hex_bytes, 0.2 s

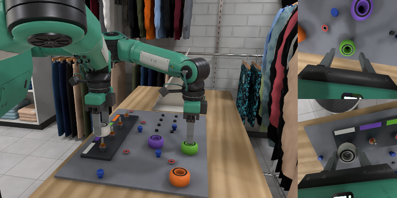R -146 322 709, 0 100 1, 21 -1 98, 53. L 136 348 717, 0 100 0, 20 0 98, 68. Base. Camera 421, 0 30 95, 100 -1 0

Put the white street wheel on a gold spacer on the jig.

8017F88728008008009BC80080080080080080062D800800800
